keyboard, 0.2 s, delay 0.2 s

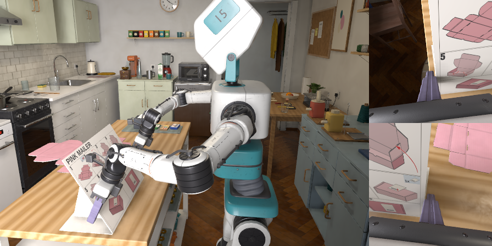R -249 573 1293, -41 91 5, 13 0 99, 0. L -303 571 845, -43 90 5, 11 0 99, 0. Base. Camera 640, 0 28 96, 100 0 0

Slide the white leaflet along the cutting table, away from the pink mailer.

R> a34 f1 s3 z5 L> a34 s3
